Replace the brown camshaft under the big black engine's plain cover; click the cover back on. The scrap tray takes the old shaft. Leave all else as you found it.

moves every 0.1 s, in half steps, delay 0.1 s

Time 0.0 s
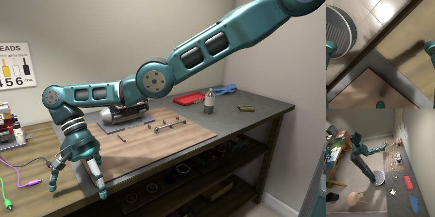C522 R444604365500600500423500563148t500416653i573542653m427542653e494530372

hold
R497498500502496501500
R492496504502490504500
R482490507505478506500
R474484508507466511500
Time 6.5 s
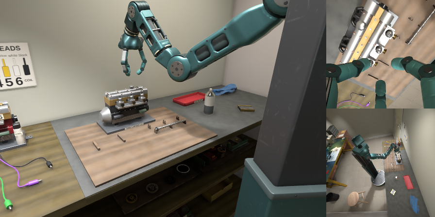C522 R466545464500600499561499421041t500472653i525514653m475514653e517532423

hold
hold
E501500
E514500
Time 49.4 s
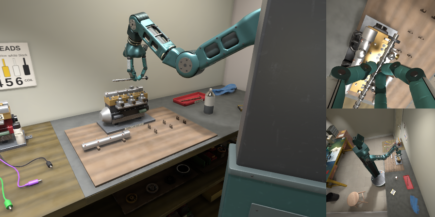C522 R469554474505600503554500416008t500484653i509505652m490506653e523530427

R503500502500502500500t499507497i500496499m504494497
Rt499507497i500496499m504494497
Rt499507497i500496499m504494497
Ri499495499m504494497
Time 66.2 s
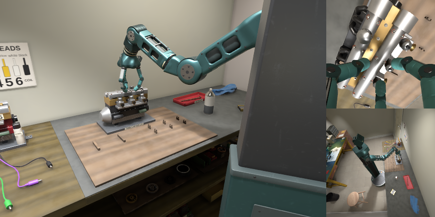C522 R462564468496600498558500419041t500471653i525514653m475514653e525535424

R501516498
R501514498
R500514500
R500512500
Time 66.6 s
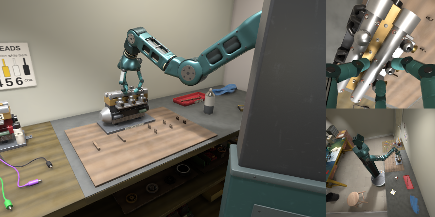C522 R462567468496600498558500419041t500471653i525514653m475514653e526536423

R500508500
hold
hold
Rt500501500i499499500m501499500
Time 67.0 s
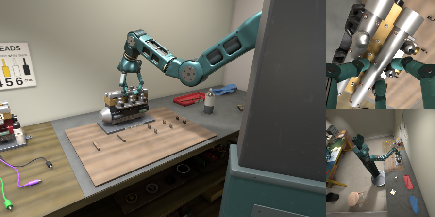C522 R462569468496600498558500419041t500471653i525514653m475514653e526536423

Rt500504499i495497498m506497498
Rt500503500i497499500m503498500
Rt500502499i497498499m503498499
R499500502t500505498i494497498m506497498
Rt500507498i492495497m508496497
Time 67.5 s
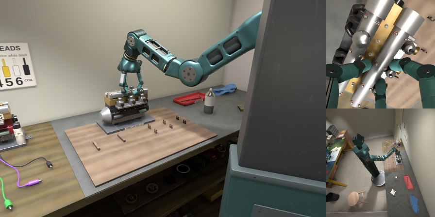C522 R462569468496600498558500419034t500474652i522512652m478512652e526536423

hold
hold
Rt500506498m505497498
Ri495497498
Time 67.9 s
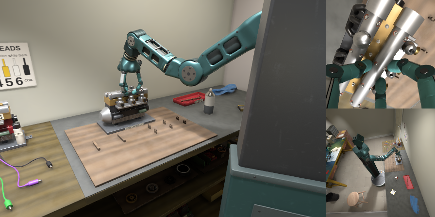C522 R462569468496600498558500419028t500476652i518510651m482511651e526536423

R500498500m505497498
R500496500
hold
hold
hold
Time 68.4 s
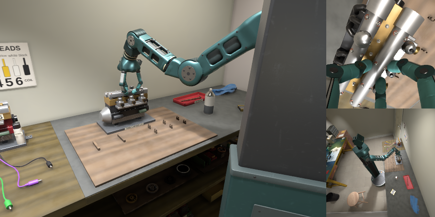C522 R462568469496600498558500419027t500476652i518510651m482510651e526536423

R501498498502500501500
R501500496503500502500
hold
R498500499503500500500
R499502502502500497500
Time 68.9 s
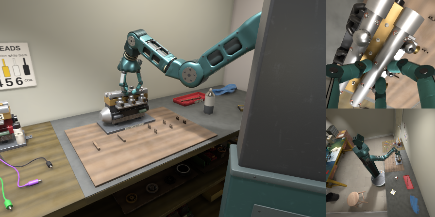C522 R462569468495600499558502419027t500476652i518510651m482510651e527537423

R500504500502500497500
R500504500502500497500
R498504499502500497500
R500502500502500497500
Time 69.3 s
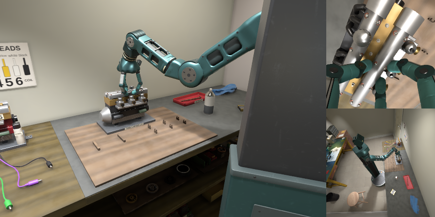C522 R462569468497600501558502419027t500476652i518510651m482510651e526537422

hold
hold
hold
Rt500503498i498499499m502499499
Rt500498500i504502501m496502501
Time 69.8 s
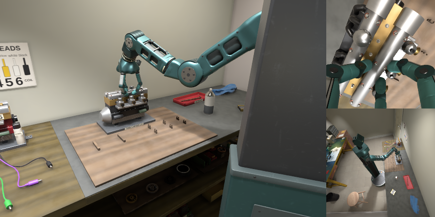C522 R461570468499600502558502419027t500476652i518510651m482510651e526536422

R501500498t500495501i508504502m492504502
Rt500495501i508505502m492505502
hold
hold
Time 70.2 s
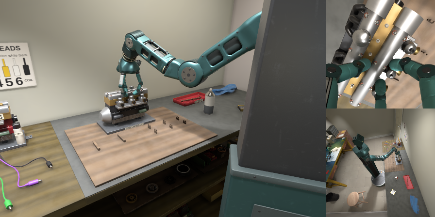C522 R462570468499600502558502419038t500472653i523514652m477514652e526537422

Ri501500500m499500500
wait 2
R501498498
hold
R501498498
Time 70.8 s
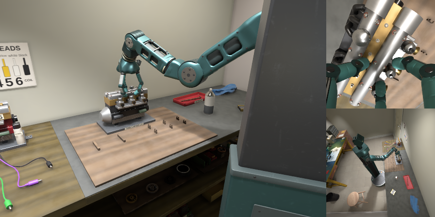C522 R462569468499600502558502419044t500470653i526515653m474515653e526537422

R501488498
R501476498
R499474502
R499482502498500499500
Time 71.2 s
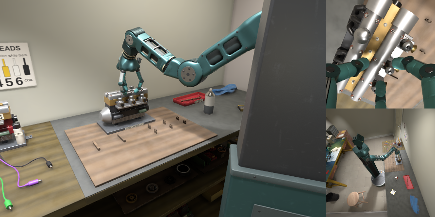C522 R462566468499600502558503419044t500470653i526515653m474515653e525536422

R499490504
R499494504498500499500t500504500i497498500m503498500
R499496504t500506500i495497500m505497500
R498498503498500499500
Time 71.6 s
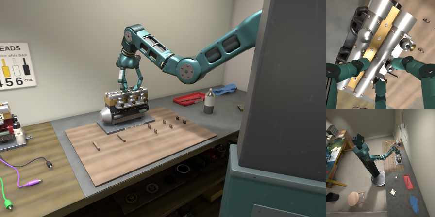C522 R461564468499600501558501419041t500472653i525514653m475514653e524534423

R498500503t500506500i495497500m505497500
R499498504498500499500t500506500i495497500m505497500
R499498504t500506500i495497500m505497500
Rt500506500i495497500m505497500
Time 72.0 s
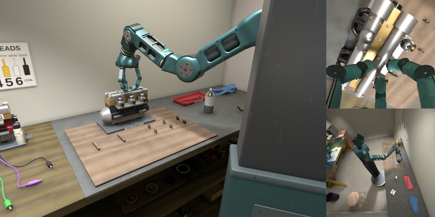C522 R461564469500600500558500419027t500479653i519511653m481511653e524533424

Rt500506500i495497500m505497500
Rt500506500i495497500m505497500
Rt500506500i495497500m505497500
Rt500506500i495497500m505497500
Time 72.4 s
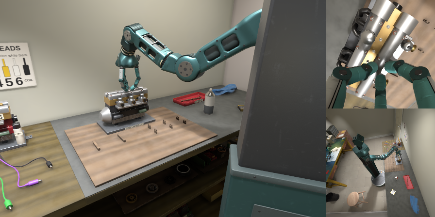C522 R461564469500600500558500419013t500486653i514508653m486508653e523532424

Rt500506500i495497500m505497500
Rt500506499i495497499m505497499
R501502498i495497499m506497499
R501506498t500502499i498499499m502499499
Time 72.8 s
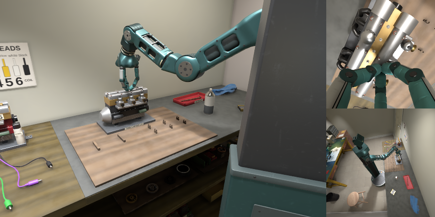C522 R461564469500600500558500419001t500493653i508505653m492505653e523532424

R500510500t500504498i495497497m505497497
R500510500t500505498i495497497m505497497
R500512500
R500512500
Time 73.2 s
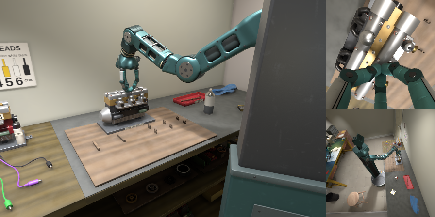C522 R461566469500600500558500419000t500493653i508504652m493504653e524533424

R500514500
R500518500i495497497m506497497
R500524500t500508496i490495495m510494495
R500528500t500510495i488493493m512493493
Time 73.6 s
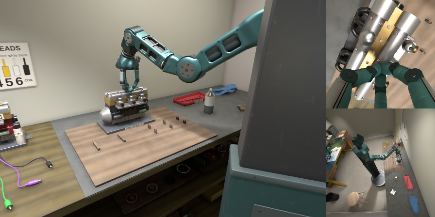C522 R461566469499600501558501419000t500493653i507504652m493504652e524533424

R502532501
R502538501497500498500
R502542501
R500546500i489494494
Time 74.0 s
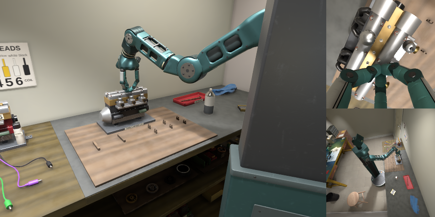C522 R461566469498600501558502419000t500494653i507504652m493504652e524534423

R500548500
R499554502
R491506508498500499500
hold
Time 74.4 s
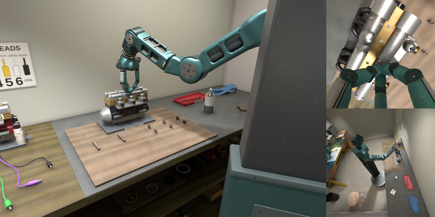C522 R461566469497600502558503419000t500494653i507504652m493504652e524534423

hold
hold
R504508498
hold
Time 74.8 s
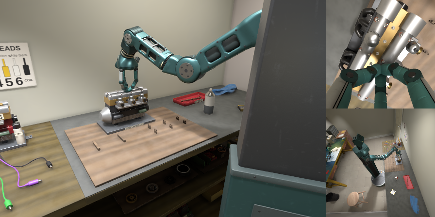C522 R460566470498600501559503419000t500494653i506504652m494504652e524533424

R500502500t500507496i493496496m508496496
R500494500t500504498i497498498m503498498
R500482500t500503498
R500470500i497498498
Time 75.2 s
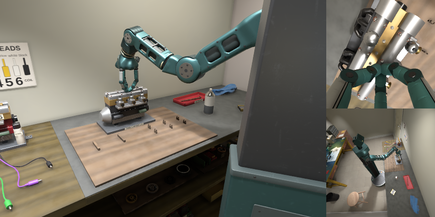C522 R460566470498600501558502419000t500493653i507504652m493504652e524533424

R501472498
R501484498
hold
hold
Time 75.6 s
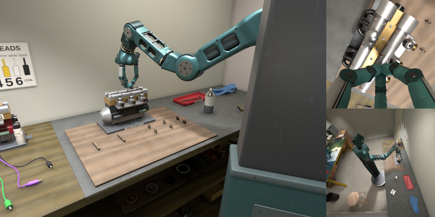C522 R460561470498600501558502419000t500493653i507504652m493504652e523532424

hold
R500484500t500501499i499499499m501499499
R501466498t500491500i507504500m493504500
R506452492t500481500i517510501m483510501
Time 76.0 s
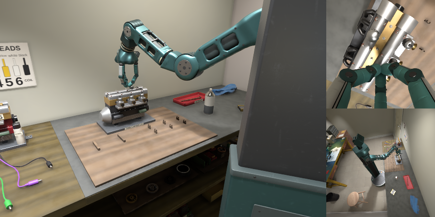C522 R460559470498600501558502419000t500492653i508504652m492504652e523531424

R512446484t500482499i519511500m481511500
R516444477t500483500
R519448472t500491500
R518458474
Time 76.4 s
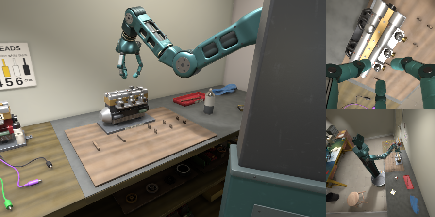C522 R462548466497600501558503419041t500472652i525515652m475515652e521529424

R515470481t500499500i501500500m499500500
R509486489
R502496497
R500500500
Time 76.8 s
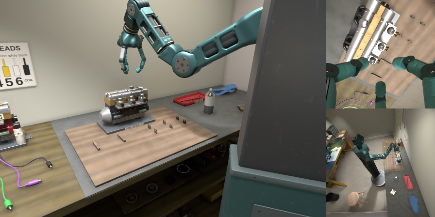C522 R465542463498600501558502419046t500469652i527516652m473516652e520529424

hold
hold
hold
hold
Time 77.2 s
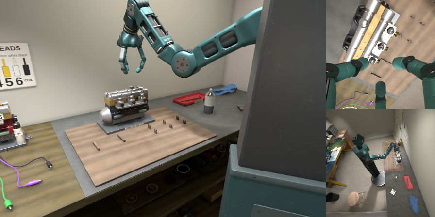C522 R465542463498600501558502419046t500469652i527516652m473516652e520528424

hold
hold
hold
hold
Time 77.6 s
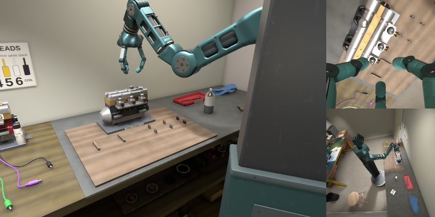C522 R465542463498600501558502419046t500469652i527516652m473516652e520528424

done
